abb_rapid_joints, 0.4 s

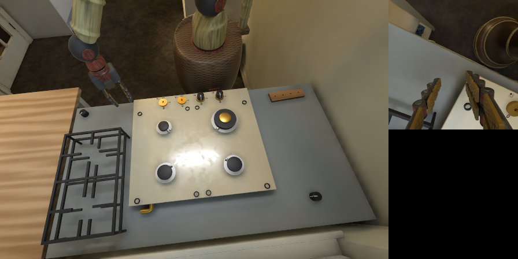R joints 64 9 38 96 1 37 -88, 262 -458 95, 1 1 -100, -40 92 1, 50. Torso joints 266. Base. Camera 781 -193 747, -42 5 -91, 18 98 -4
MoveAbsJ [63.7,9.3,37.9,95.7,1.4,37.3,-88.2], vmax, fine, tool0;
g_MoveTo 50.4;
Set_torso [266.0];
Set_base [0.0,0.0,0.0];

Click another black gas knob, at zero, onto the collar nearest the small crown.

MoveAbsJ [68.3,19.8,34.5,84.1,0.7,41.3,-61.0], vmax, fine, tool0;
Set_base [0.1,0.0,0.0];
